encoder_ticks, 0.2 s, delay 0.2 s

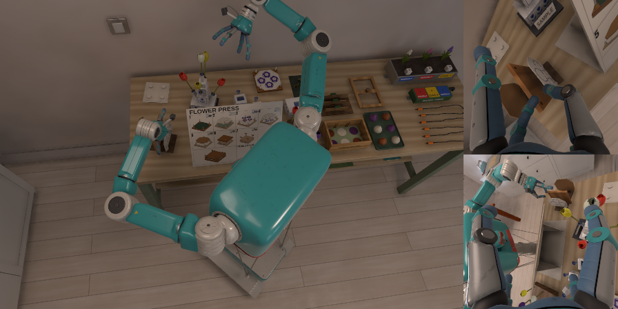R joints 90 82 -60 78 146 -93 120, 451 -313 456, -2 74 -67, 0 -67 -74, 126, tips 0 -83 117, 83 0 117, 0 83 117, -83 0 117. L joints 74 39 -59 95 -103 70 -79, 523 44 196, 26 -42 -87, -84 -54 1, 14, tips 0 14 123, 90 0 114, 0 -14 123, -96 0 109. Torso joints 511. Base. Camera -118 429 1390, 26 -37 -89, -77 -64 4
3068,2982,1361,2938,3713,986,3417,126,0,-83,117,83,0,117,0,83,117,-83,0,117,2886,2491,1375,3128,874,2840,1150,14,0,14,123,90,0,114,0,-14,123,-96,0,109,511,0,0,2048

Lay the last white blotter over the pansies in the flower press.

3068,2982,1362,2938,3713,986,3417,126,0,-83,117,83,0,117,0,82,117,-83,0,117,2850,2441,1343,3065,838,2786,1121,14,0,14,123,94,0,110,0,-14,123,-96,0,109,511,0,0,2048
